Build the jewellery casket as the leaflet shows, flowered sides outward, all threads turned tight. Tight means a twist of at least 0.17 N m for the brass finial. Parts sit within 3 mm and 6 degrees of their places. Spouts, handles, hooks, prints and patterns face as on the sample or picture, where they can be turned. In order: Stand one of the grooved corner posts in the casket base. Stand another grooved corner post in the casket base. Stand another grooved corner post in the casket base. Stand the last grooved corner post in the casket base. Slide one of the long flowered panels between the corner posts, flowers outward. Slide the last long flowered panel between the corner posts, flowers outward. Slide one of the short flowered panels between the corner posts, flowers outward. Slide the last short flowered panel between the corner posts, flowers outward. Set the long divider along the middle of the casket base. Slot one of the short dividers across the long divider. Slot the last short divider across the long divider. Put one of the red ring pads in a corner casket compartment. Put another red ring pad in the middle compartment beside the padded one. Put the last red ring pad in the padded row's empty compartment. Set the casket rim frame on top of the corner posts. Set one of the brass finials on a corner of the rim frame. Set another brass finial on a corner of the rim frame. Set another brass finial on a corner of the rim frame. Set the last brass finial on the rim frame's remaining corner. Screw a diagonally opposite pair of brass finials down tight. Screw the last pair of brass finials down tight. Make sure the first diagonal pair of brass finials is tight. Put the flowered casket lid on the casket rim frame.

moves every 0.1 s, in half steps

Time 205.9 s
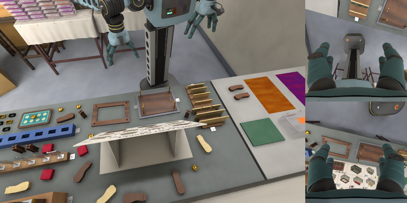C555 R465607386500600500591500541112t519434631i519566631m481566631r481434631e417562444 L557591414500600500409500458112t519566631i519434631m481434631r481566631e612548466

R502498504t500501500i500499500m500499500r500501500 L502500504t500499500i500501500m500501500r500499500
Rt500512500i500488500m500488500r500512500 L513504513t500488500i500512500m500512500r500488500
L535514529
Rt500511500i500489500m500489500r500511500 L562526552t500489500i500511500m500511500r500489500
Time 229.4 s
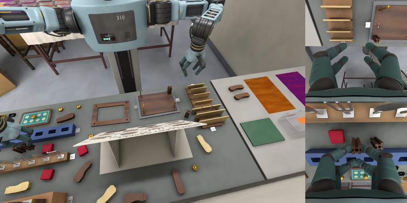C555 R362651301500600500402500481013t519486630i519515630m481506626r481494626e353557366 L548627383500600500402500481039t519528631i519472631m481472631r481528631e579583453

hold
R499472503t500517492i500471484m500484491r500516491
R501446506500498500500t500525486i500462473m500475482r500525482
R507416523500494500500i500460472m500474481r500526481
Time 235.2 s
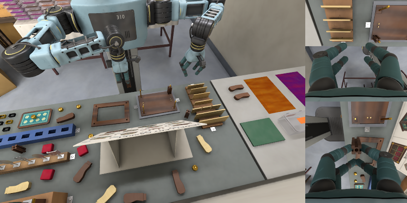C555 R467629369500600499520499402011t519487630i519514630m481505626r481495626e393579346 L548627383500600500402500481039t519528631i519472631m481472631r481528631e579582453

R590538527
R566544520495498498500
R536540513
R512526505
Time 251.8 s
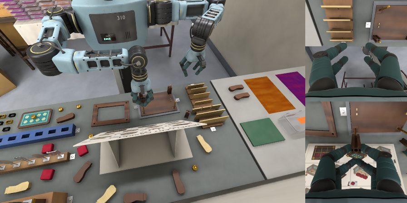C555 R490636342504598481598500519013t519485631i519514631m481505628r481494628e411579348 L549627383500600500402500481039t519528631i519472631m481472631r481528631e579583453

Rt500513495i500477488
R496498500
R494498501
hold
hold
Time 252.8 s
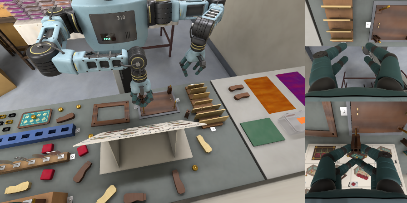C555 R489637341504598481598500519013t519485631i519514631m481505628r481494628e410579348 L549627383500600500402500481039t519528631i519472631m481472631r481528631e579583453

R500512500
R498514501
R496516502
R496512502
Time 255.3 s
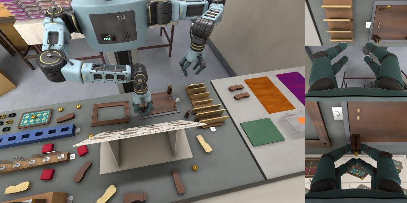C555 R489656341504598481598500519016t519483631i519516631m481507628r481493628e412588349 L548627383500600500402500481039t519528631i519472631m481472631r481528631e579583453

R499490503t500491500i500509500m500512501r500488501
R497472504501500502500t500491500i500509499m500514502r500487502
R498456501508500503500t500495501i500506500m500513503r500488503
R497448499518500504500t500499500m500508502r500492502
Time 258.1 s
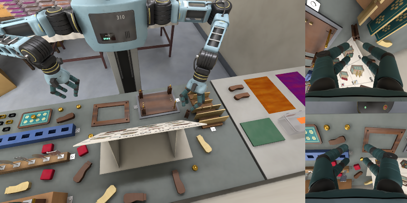C555 R404626348501600500598499519033t519475631i519525631m481525631r481475631e335579383 L545644342482590460583492444028t519522631i519478631m481478631r481522631e580581436

R368502513 L498528479499462521500e500502482
R392504512 L500520491
R420502511 L501510497
R452502506
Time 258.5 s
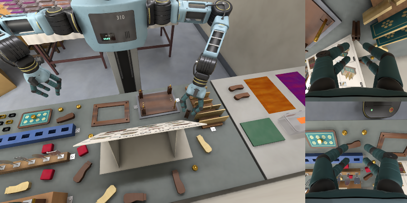C555 R384626350501600500598499519033t519475631i519525631m481525631r481475631e328580402 L545648339480588456591500459028t519522631i519478631m481478631r481522631e580581433

hold
hold
hold
hold
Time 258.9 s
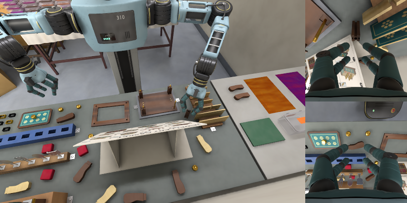C555 R382626350500600500598500519033t519475631i519525631m481525631r481475631e328580404 L545648339481588456591500459028t519522631i519478631m481478631r481522631e580581433

hold
hold
L499498503
R502500504 L500498504
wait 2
R501498502
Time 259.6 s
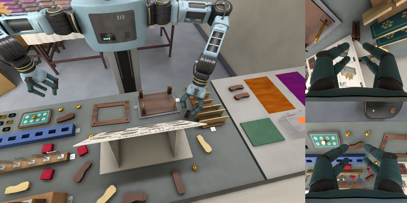C555 R382627351500600500598500519033t519475631i519525631m481525631r481475631e328580404 L545648339481588456591500459028t519522631i519478631m481478631r481522631e580581434

hold
hold
L498514501
L497530499
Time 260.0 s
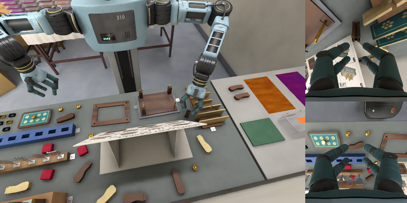C555 R382626350500600500598500519033t519475631i519525631m481525631r481475631e328580404 L545649339481588456591500459028t519522631i519478631m481478631r481522631e580582434

L497538499
L498538501500502500500t500495500i500505500m500505500r500495500
L498526501
L499516503t500495500r500495500
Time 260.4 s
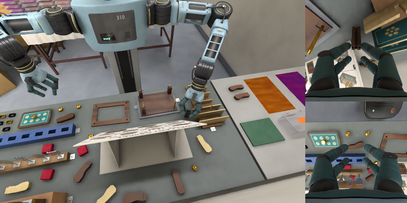C555 R382626350500600500598500519033t519475631i519525631m481525631r481475631e328580404 L545655339480588457591500458020t519518631i519482631m481482631r481518631e580583431

Lt500496500i500505500m500505500r500495500
Lt500494498i500508497m500508497r500491497
Lt500484493i500525489m500524489r500476489
Lt500478489i500533481m500531482r500470482
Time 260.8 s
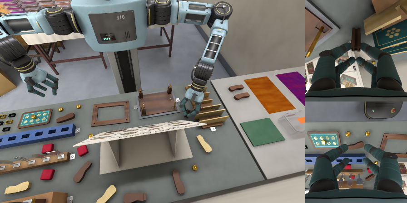C555 R382626350500600500598500519033t519475631i519525631m481525631r481475631e328580404 L545656339480588457591500458013t519514630i519485630m481494627r481505627e580583431

L500494500t500481490i500529484m500522487r500479487
L501486502t500482492i500528486m500517491r500483491
L499468503t500483493i500526487m500515492r500485492
L499454503t500484493
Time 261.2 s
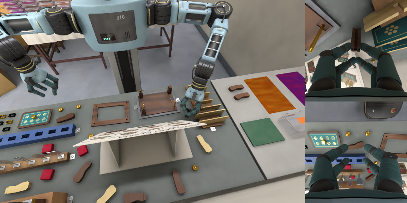C555 R382626350500600500598500519033t519475631i519525631m481525631r481475631e328580404 L545653339480588457591500458013t519514630i519485631m481495627r481505627e580582432

L499460503t500485494i500525488m500514493r500486493
Li500524488m500513493r500487493
Li500523489
L500498500t500486495i500522490m500511494r500489494
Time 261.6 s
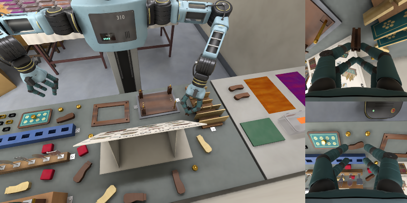C555 R382626350500600500598500519033t519475631i519525631m481525631r481475631e328580404 L545649339480588457591500458013t519514630i519485631m481494627r481505627e580582433

Lt500487495i500521490m500510495r500490495
Lt500488495i500520491
L496488504500504500500t500481491i500530484m500519489r500481489
L491468509502514499500t500473485i500540473m500529479r500471479
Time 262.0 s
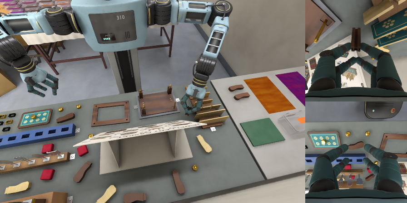C555 R382626350500600500598500519033t519475631i519525631m481525631r481475631e328580404 L544648339480588457590500457013t519514630i519485630m481495627r481505627e580582433

L483442515504526498500t500473484i500540472m500529478r500471478
L473420522507542496500t500472484i500540471r500471477
L463412528507556496500t500473485m500529478
L454418534507570496500
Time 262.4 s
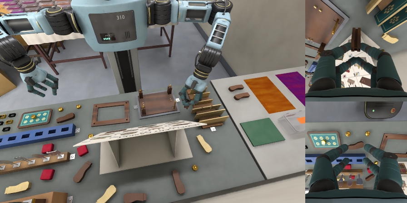C555 R382626350500600500598500519033t519475631i519525631m481525631r481475631e328580404 L540635343472590466577500436012t519513630i519485630m481495627r481505627e580580434

L450440539504578500500
L448464540504582503500
L450486539502580508500e496490475
L453500535500572509500
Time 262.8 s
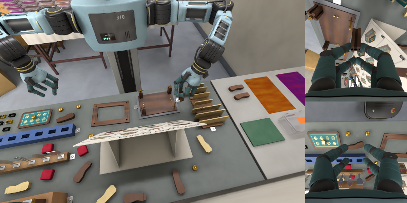C555 R382626350500600500598500519033t519475631i519525631m481525631r481475631e328580404 L531629350459590484540502408012t519513630i519485630m481495627r481505627e580578431

L463512528498556510500
L477526521499536507500
L490528512
hold
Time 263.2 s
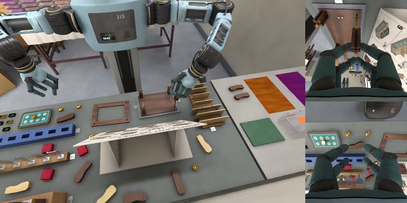C555 R382626350500600500598500519033t519475631i519525631m481525631r481475631e328579404 L527633353453588493520503402012t519513630i519485630m481495627r481505627e580579428

L499508503
hold
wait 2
L501504502
L502510504501502502500
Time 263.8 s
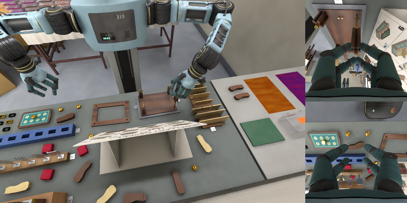C555 R382626350500600500598500519033t519475631i519525631m481525631r481475631e328579404 L527634353453588493520503402012t519513630i519485630m481495627r481505627e580579428

L502512504
L502512504
L501514502
L501518502
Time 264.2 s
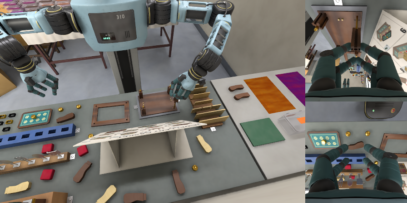C555 R382626350500600500598500519033t519475631i519525631m481525631r481475631e328579404 L527636353452588494519503402012t519513630i519485630m481495627r481505627e580579428

hold
L499506503
hold
L499500503
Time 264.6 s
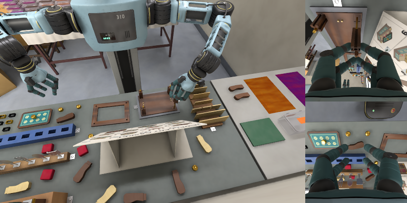C555 R382626350500600500598500519033t519475631i519525631m481525631r481475631e328579404 L527638353452588494519503402012t519513630i519485630m481495627r481505627e580580428

hold
hold
L501522502
L501544502
L499562503t500474486i500541470
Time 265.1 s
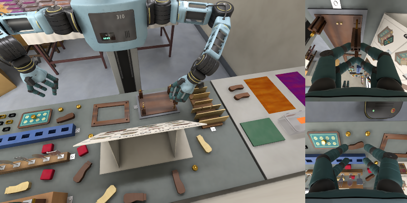C555 R382626350500600500598500519033t519475631i519525631m481525631r481475631e328579404 L527643353452588494519503402012t519513630i519485630m481495627r481505627e579580427

L499564503
L499554503
L499540503
L501528502500500500500
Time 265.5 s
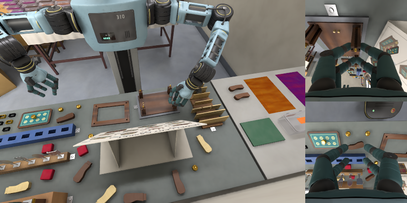C555 R382626350500600500598500519033t519475631i519525631m481525631r481475631e328579404 L527652353452587494519504402012t519513630i519485630m481495627r481505627e579583426

L501520502
L501512502
hold
hold
hold
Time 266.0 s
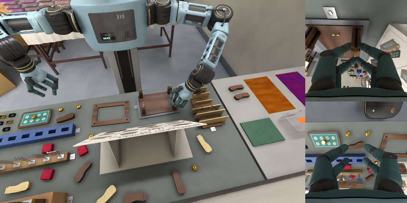C555 R382626350500600500598500519033t519475631i519525631m481525631r481475631e328579404 L527654353452588494519504402012t519513630i519485630m481495627r481505627e579583425

Lt500486494i500524488m500516490r500484490
L499502503t501500500i500499500m500501500r500501500
Lt500502500i500498500m500498500r500502500
L499496503t500504500i500496500m500496500r500504500
L498482501t500506500i500495500m500491501r500509501
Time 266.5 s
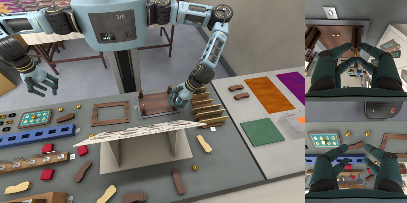C555 R382626350500600500598500519033t519475631i519525631m481525631r481475631e328579404 L527654353452588494519504402019t519517630i519482631m481492628r481508628e579583425

L498464501500500496500t500507500i500494500m500489502r500511502
Re499502498 L498452501502500486500t500504501i500497500m500489503r500510503e500478496
L498448501503500474500m500492502r500507502
L498454501503500470500r500505502
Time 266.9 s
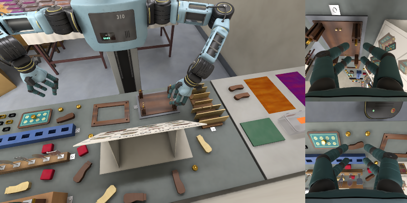C555 R382626351500600500598500519033t519475631i519525631m481525631r481475631e328580404 L527646353460592495519503402028t519522631i519478631m481481630r481519630e579580425

L498464501503500471500m500497501r500503501
L498478501502500481500
hold
Lr500501500
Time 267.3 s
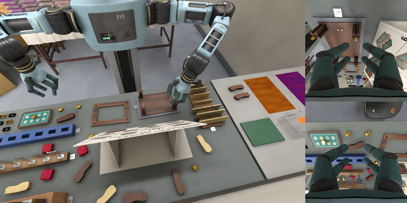C555 R382626350500600500598500519033t519475631i519525631m481525631r481475631e328580404 L527643353470595496519502402028t519522631i519478631m481479631r481521631e578578422

hold
hold
L509474500502500499500t500495500i500504500m500505500r500495500
L524452495501500497500
L557444480502500490500t500495500i500504500m500505500r500495500
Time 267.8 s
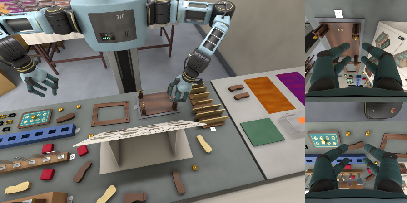C555 R382626350500600500598500519033t519475631i519525631m481525631r481475631e328580404 L528639353471596497519502402022t519519631i519480631m481481631r481519631e578577422

L591456468502500486500t500499500i500501500m500501500r500499500
L617478457502500481500t500494498i500509497m500509497r500491497
L633494453503500479500t500499500i500502500m500501500r500499500
L639508452503500479500t500495499i500506498m500507498r500493498e491492473
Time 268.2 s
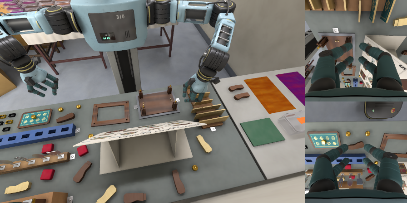C555 R382626350500600500598500519033t519475631i519525631m481525631r481475631e328580404 L546634346480598498519502402012t519514630i519486630m481487630r481513630e578576421

L641514451502500477500t500502501i500498501m500497501r500503501e488492463
L641518451502500477500e486496458
L637522451502500477500e482500451
L620542458503500479500i500499501e479508450
